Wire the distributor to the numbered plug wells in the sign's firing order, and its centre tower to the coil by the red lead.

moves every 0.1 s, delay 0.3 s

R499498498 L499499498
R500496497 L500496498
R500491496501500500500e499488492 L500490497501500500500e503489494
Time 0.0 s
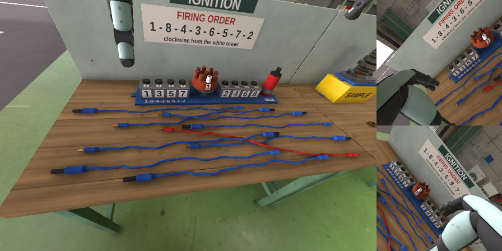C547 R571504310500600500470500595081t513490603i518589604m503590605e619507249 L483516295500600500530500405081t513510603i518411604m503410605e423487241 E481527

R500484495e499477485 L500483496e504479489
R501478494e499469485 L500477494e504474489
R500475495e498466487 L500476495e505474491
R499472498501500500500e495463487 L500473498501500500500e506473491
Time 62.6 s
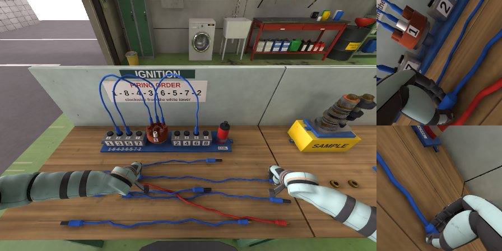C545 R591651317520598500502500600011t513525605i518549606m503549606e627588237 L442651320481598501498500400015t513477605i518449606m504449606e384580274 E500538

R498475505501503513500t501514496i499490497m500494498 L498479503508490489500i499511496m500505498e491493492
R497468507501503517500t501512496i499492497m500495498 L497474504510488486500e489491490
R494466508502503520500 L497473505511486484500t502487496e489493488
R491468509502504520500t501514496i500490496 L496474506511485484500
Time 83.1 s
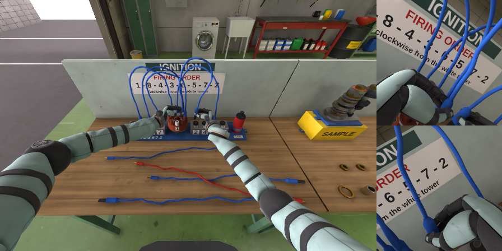C545 R510616390422519560561500579012t513526605i517550605m503550606e563612279 L491609383594520528529500404010t513475604i517452606m504452605e411578296 E500538

R500499499500500499500 L500498498501500501500
R500501499498500494500 L500501498502500502500
R501503500497500490500 L499503498503500502500
R500504500498500491500e505493507 L499505499503500502500
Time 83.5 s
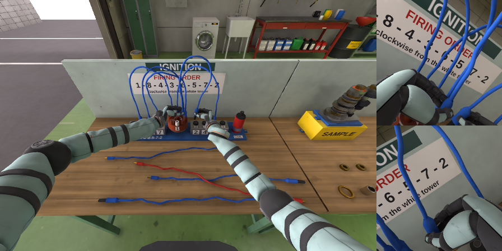C545 R510616390422519560561500579012t513526605i517551605m503550606e563612279 L490609383594520528529500404010t513475604i517452606m504452605e411578296 E500538

R500504499498500493500e503494506 L500505499502500502500
Rt500518494e501496503 L500502499
R501499499
L501498498501500500500
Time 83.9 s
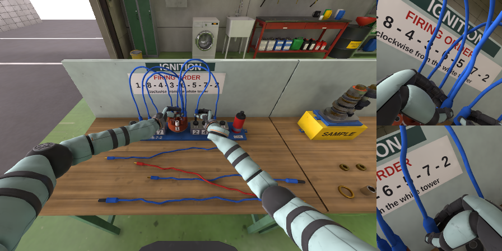C545 R510619390425530559561496579012t513525605i517551605m503550606e565610281 L490611383593521529528504404010t513475604i517452606m504452605e411580295 E500538

L501497498
hold
hold
R500498498
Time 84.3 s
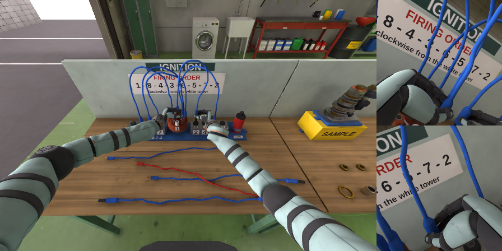C545 R511620390426533559561495579013t513525605i517551605m503550606e565609282 L490612383593522529528505404010t513475604i517452606m504452605e412582294 E500538

L501497498
hold
L501497498
hold
hold
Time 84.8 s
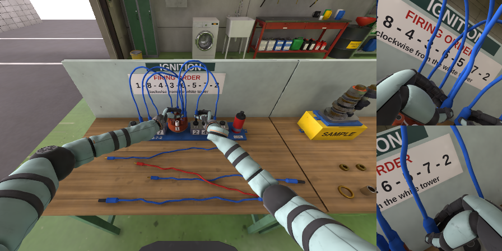C545 R511620390426533559561495579013t513525605i517551605m503550606e565609282 L490612383593522529528506404010t513475604i517452606m504452605e412582294 E500538

R500498499 L501498498499500501500
R500498500499500500500 L501499499
R500501499 L500502499
R500505499 L500505498
R500508499 L500506498
R500509499 L500505499
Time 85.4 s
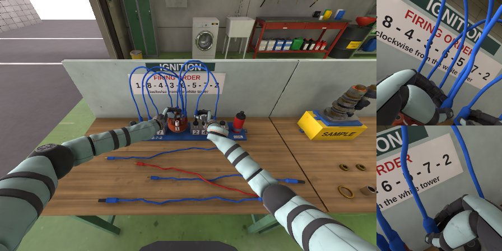C545 R510620390426533558561495579013t513525605i517551605m503550606e565609282 L490612383593523529528505404010t513475604i517452606m504452605e412581295 E500538

R500506499 L501503498
L501500498
Lt500485496i500510497
R501498499 Lt500484494i500511496m500505498
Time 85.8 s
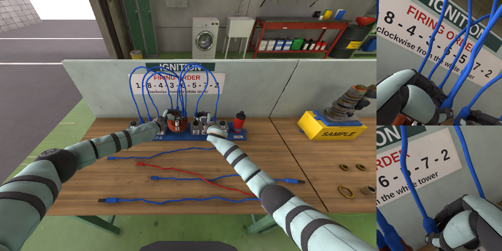C545 R510624390426533558561496579013t513525605i517551605m503550606e564610281 L490615383593523529528505404010t513475604i517452606m504452605e413585294 E500538

Lt500482494i500512495m500506498
Li499512495
hold
hold
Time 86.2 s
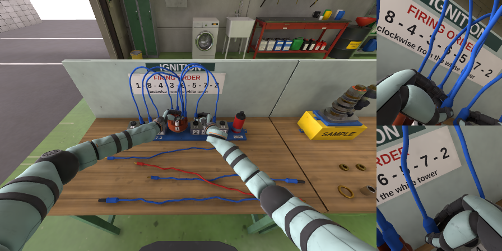C545 R510624391426533558561496579013t513525605i517551605m503550606e563610281 L490616383593522529528505404010t514474604i518452606m504452605e413585294 E500538

hold
hold
hold
R500502498t500522492i499485495m501491496 L501502498t501478491i498515494m500508496
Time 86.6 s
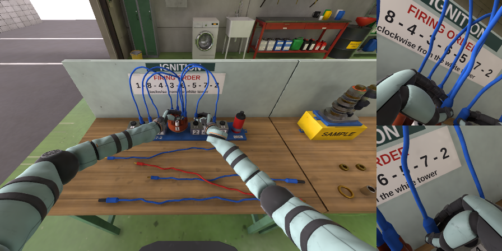C545 R510624391426533558561496579013t513525605i517551605m503550606e563610281 L490616383593522529528505404010t514474604i518452606m504452606e413585294 E500538

R499506498t503536482i499476489m501486493 L502506497500500501500t503465482i498524488m500513494
R499506498t505544471i499469482m501482490 L502508497t506456471i497531481m500517490
R499507499t506545470 L502509498i498532480
Ri498468481m500481489 L501507499499500501500t506457471i498533479m501519489
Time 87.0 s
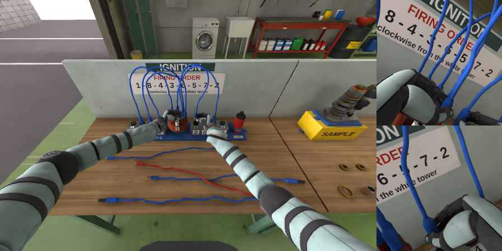C545 R510625390426533558561495579012t513526605i517551605m504550606e563610281 L490616384593522529528505404009t514474604i517452606m504452606e414586294 E500538

hold
hold
L502505498
hold
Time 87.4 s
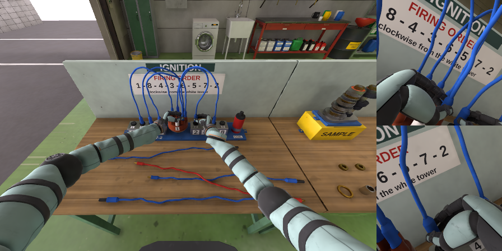C545 R510626391426532559561495579011t513527604i518550606m504551606e562611282 L490618384593523529529505404008t515472604i518452606m504452606e415588294 E500538

R500502500500500500500
hold
hold
Lt503458472
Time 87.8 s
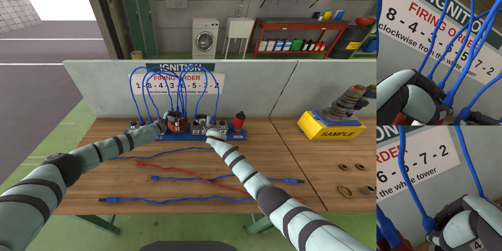C545 R510627391426532559561495579011t514527604i518550606m505551606e562611282 L490618384593523529529505404007t515472604i518452606m503452606e415588294 E500538

hold
hold
hold
hold
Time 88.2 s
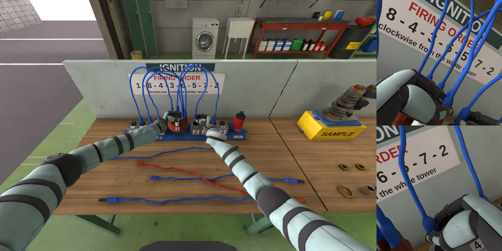C545 R510627391426532559561495579011t514527604i518550606m505551606e561611282 L490618384593523529529506404007t515472604i518452606m503452606e415588294 E500538

hold
L502508497
L502510497500501501500
L503511496t505458472
R500503500 L503512496
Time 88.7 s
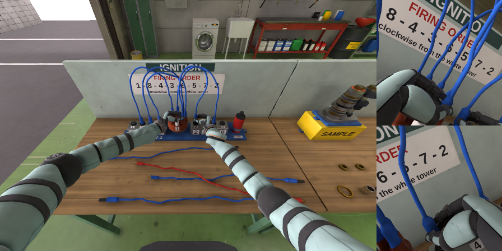C545 R510627391426532559561495579011t514527604i518550606m505551606e561611282 L490618384593523529529506404007t515472604i518452606m503452606e415588294 E500538

R500504500 L503509496
R500506499 L503509496
R499508499
R499511500
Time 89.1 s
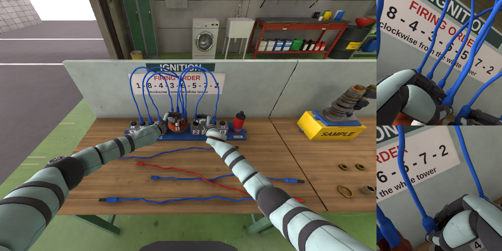C545 R510627391426532559561495579011t514527604i518551606m505551606e562611282 L490619384593522529528507404007t516472604i518451606m503452606e416590293 E500538

R499514500 L503506498
R499517499 L502502499
R499518499 L502500499
R498514500 L502498499
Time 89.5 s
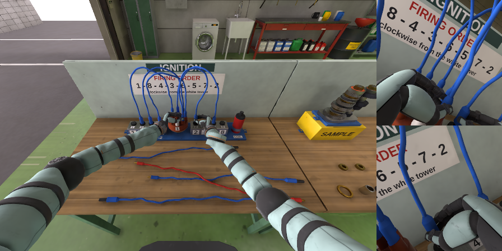C545 R510628391426531559561495579011t516528604i519551606m505551606e560611282 L490619384593522529529507404007t516471603i518451606m503451606e416591293 E500538

R498509498
R498508498 L502499499
R498504499e500499501 L502498499
R499500499e503498502 L502497499500500500500
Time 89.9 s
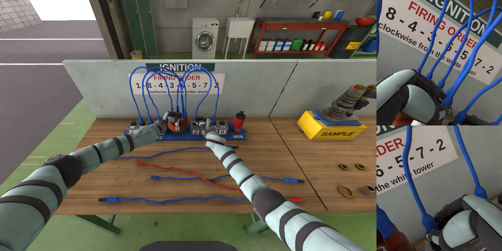C545 R510631391426531559560494579011t516528604i519551606m505551606e558612280 L490619384593524529528506404008t514471603i518451606m503451606e415589293 E500538

R499498499e503498502
R499496499t505543470m499481490e502498502 L501496499
R499496499e500498502
Re499498502
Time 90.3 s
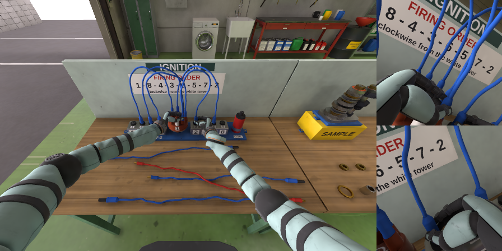C545 R510631390426532559561495579011t515528604i519551606m505551606e560612280 L490618383593524529528506404008t514471604i518451606m503451606e414588293 E500538

hold
hold
hold
R500498499500500501500 Lt503476489i499519492m501510495
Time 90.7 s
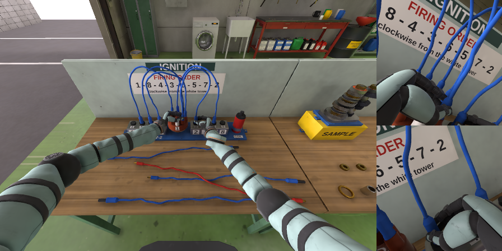C545 R510630390426533559561495579011t514528604i518551606m504551606e561611279 L490618383593524529528506404008t514472604i518451606m503452606e414587293 E500538

R500500499 Lt501500500i500501500m500501500
R499504499 Lt500501500i501499500m500499500
R499508499499500500500 Lt501501500i501498500m500498500
R499510499 Lt501501499i501498499m500498499
R499512499 Lt501502499i500498499m500498499
Lt500507500i501492499m501492499
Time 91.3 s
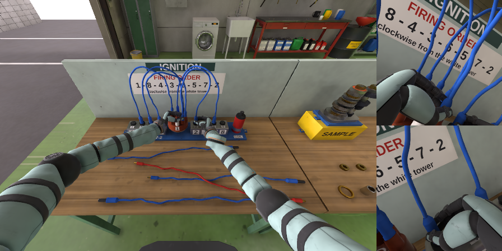C545 R510631390425531559561496579011t514528604i518551606m504552606e559612280 L490618383593524529528506404012t513474604i517449607m502450607e414587293 E500538

R498511499 Lt500511501i500486498m501486498
Li500489499m501488499
L500500501t500505501i500494500m501494500
Li500500501
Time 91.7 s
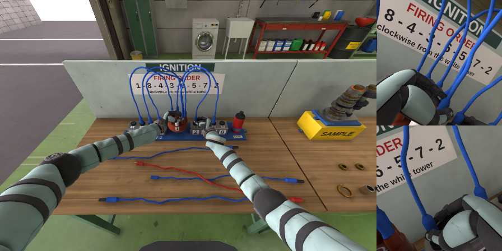C545 R510631391425531559561495579011t516528604i519552606m504552606e558612281 L490618384593523529528506404017t513476603i517446606m502446606e414588294 E500538

R498511499497500500500 Lm500501500
R498511500 Li500501500
Lm500501500
hold
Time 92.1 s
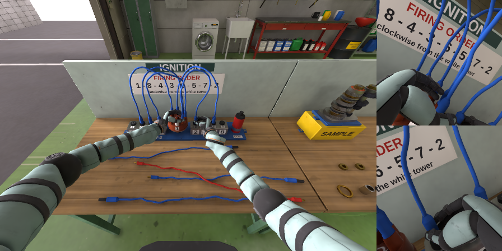C545 R510631391425531559561495579011t516528604i519552606m504552606e558612281 L490618384593524529528506404037t513485605i518436605m504435606e414588294 E500538

R498512499
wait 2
R498512499497501499500
R498512499496501499500
hold
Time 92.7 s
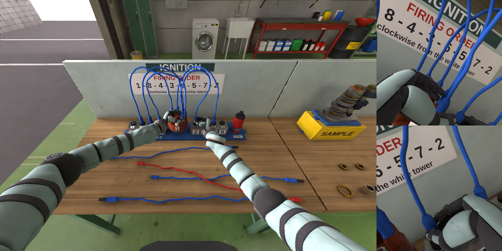C545 R510631391425531559561496579011t516528604i519552606m504552606e558612281 L490618384593524529528506404035t513485605i518437605m504437606e414588294 E500538

R498513500497500500500
R497513499
hold
hold
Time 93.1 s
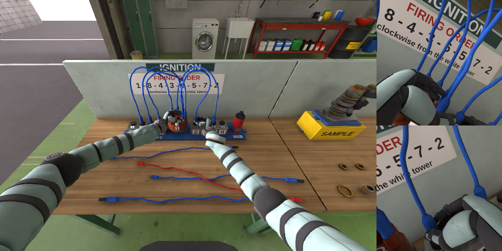C545 R510631391425531559561497579011t516528604i519551606m504552606e558611282 L490618384593524529528506404035t513485605i518437605m504437606e414588295 E500538

R498506499
R499500499
R499499499
R500498499
R500498499
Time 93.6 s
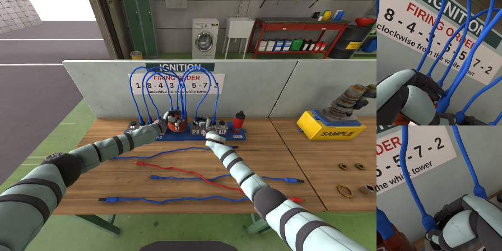C545 R510631391425532559561497579011t516528604i519552606m504552606e559611281 L490618384593524529528506404035t513485605i518437605m504437606e414588294 E500538

hold
hold
Rt503525489i498482493m500489496
R500498499t501500500i500499500m500499500
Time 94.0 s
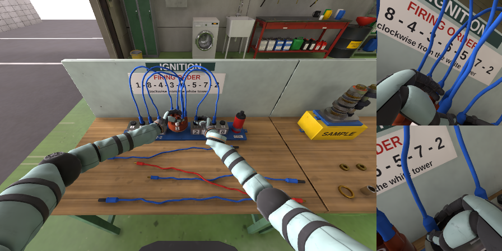C545 R510630390426533558561498579011t514528604i518551606m504552606e561611280 L490618383593524529528506404035t513485605i518437605m504437606e414587293 E500538

R500498499500500501500t500499500i501501500m500501500
R500499499501500502500t501499500i501502500m500501500
R500498499503500504500t501499499m500502499
R500498499504500506500t501499499i500502499m500503499
R500498500504500507500t500493500i500507499m500508499
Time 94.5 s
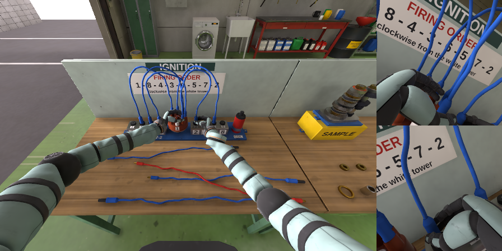C545 R510630390425532558561499579015t513525604i518553606m503553607e561611280 L490618383593524529528506404035t513485605i518437605m504437606e414587293 E500538

R500499499504500506500i500506499m500506499
Rt499496501i500504500m500503500
hold
Rm500499500
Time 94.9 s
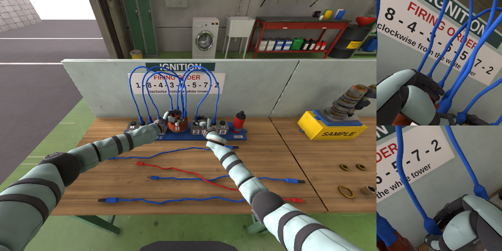C545 R510630390423522560561500579023t514522604i518557605m503558606e557613278 L490618383593524529528506404035t513485605i518437605m504437606e414587293 E500538

hold
R501499499
hold
Rt500506500i500494500m500495500
hold
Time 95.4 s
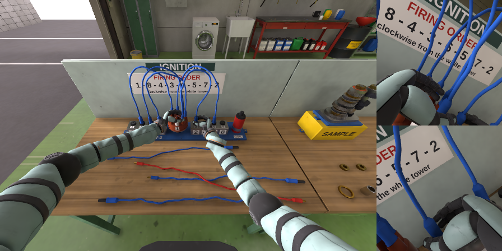C545 R510630390422520560561500579028t513519605i518559606m503559605e555613277 L490618383593524529528506404035t513485605i518437605m504437606e414587293 E500538

Rt500506500i500494500m500495500
Rt500506500i500494500m500495500
Rt500501500i500494500m500495500
Ri500499500m500495500
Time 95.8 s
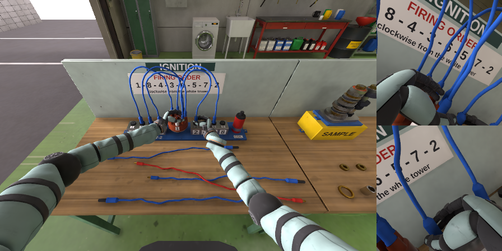C545 R510630390422520560561500579019t513523605i518555606m503555605e555613277 L490618383593524529528506404035t513485605i518437605m504437606e414587293 E500538

Rt500506498i499496498m500499499
Rt501514496i499493497m500498498
Rt501519494i499489496m500496498
Rm500495498
hold
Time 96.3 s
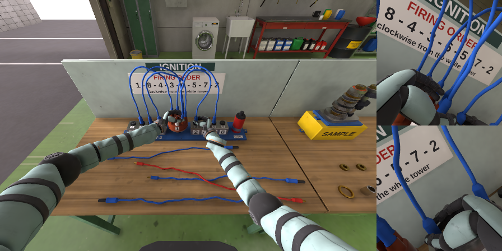C545 R510630390422520560561500579015t513524605i518552606m503552606e555613277 L490618383593524529528506404035t513485605i518437605m504437606e414587293 E500538

Rt502517494i500489496
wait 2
R500499498t503528488i498481492m501491496
R499500498499500500500t506541475i498472485m501485492
R499504498t507543471i499469482m501484491
R499509498t507543471m501483491
R499511498
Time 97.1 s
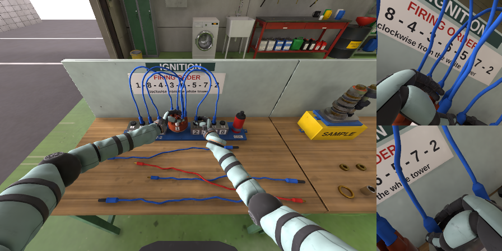C545 R510630390422520560561500579012t513527604i516552605m503552605e555613277 L490618383593524529528506404035t513485605i518437605m504437606e414587293 E500538

R499511498m499484492
Rt504542471
hold
R499510499
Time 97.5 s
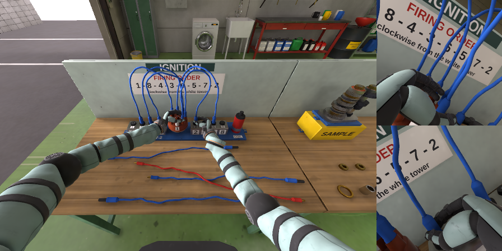C545 R509631391422519560561500579011t516529604i519552605m508553605e552613278 L490618383593523529528506404035t513485605i518437605m504437606e414587294 E500538

hold
hold
hold
hold
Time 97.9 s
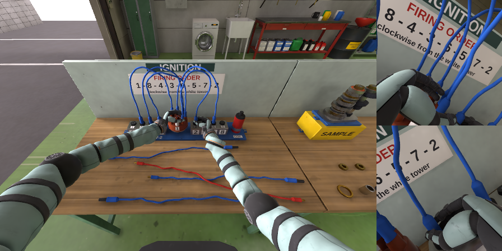C545 R509631391422519560561499579011t516529604i518552605m503553605e551613279 L490618384593524529528506404035t513485605i518437605m504437606e414588294 E500538

R500504499
R500499499
R500497499e512499502
R500496498e509498503
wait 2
